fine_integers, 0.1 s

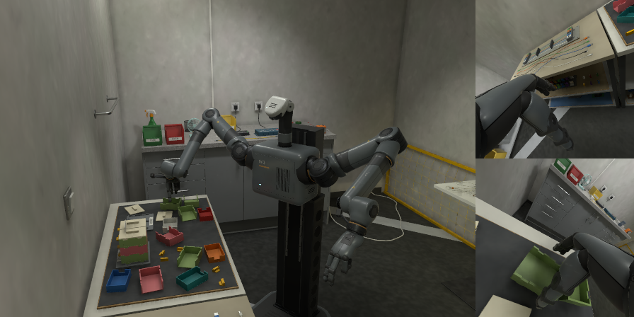R 243 -597 900, 0 1 -100, -77 -64 0, 96, tips 17 -12 122, 29 101 125, 6 106 124, -13 40 67. L 421 467 975, 0 0 -100, -100 9 0, 96, tips 17 13 122, 29 -106 123, 6 -107 125, -13 -40 67. Base. Camera 1412 898 1681, -72 -63 -29, -65 76 -1
24322,-59699,89999,-28428,13249,94,9600,1673,-1197,12211,2857,10126,12501,560,10632,12445,-1310,4027,6718,42105,46725,97541,-21221,23130,51,9600,1689,1299,12184,2906,-10599,12348,560,-10692,12458,-1308,-3994,6667,0,0,0

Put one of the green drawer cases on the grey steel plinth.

24431,-59716,89340,-28485,13200,143,9600,1692,-1252,12156,2851,10573,12323,560,10652,12442,-1308,4099,6670,42119,46703,97564,-21220,23130,51,9600,1693,1265,12196,2906,-10599,12348,560,-10693,12458,-1300,-3995,6656,0,0,0
